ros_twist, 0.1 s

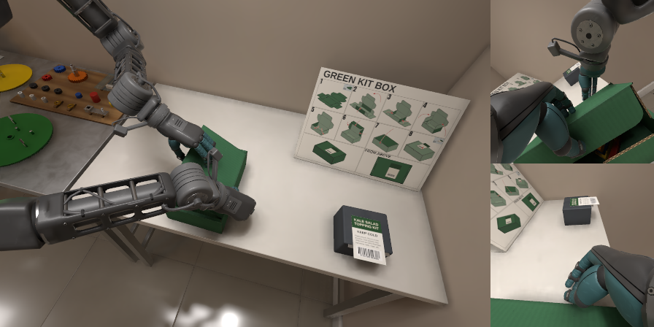R 653 12 860, -9 57 -81, 94 -21 -25, 5, tips 15 37 124, 21 56 125, 4 56 125, -12 57 121. L 514 48 931, 23 -1 -97, -97 3 -23, 53, tips 15 -13 124, 21 -80 125, 4 -82 125, -12 -77 122. Base. Camera 706 -321 1455, -9 60 -79, 97 24 7

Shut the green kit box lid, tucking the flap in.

right_twist: {linear: {x: 0.000, y: 0.000, z: 0.000}, angular: {x: 0.00, y: 0.00, z: 0.00}}
right_gripper: {position: 0.008}
right_thumb: {thumb_x: 0.000, thumb_y: 0.000, thumb_z: 0.000}
right_index: {index_x: 0.000, index_y: 0.000, index_z: 0.000}
right_middle: {middle_x: 0.000, middle_y: 0.000, middle_z: 0.000}
right_ring: {ring_x: 0.000, ring_y: 0.000, ring_z: 0.000}
left_twist: {linear: {x: -0.025, y: -0.003, z: -0.052}, angular: {x: -0.01, y: -0.27, z: 0.07}}
left_gripper: {position: 0.040}
left_thumb: {thumb_x: -0.010, thumb_y: 0.023, thumb_z: 0.001}
left_index: {index_x: 0.001, index_y: -0.022, index_z: 0.001}
left_middle: {middle_x: 0.002, middle_y: -0.011, middle_z: 0.001}
left_ring: {ring_x: 0.000, ring_y: 0.000, ring_z: 0.000}
cmd_vel: {linear: {x: 0.000, y: 0.000}, angular: {z: 0.00}}
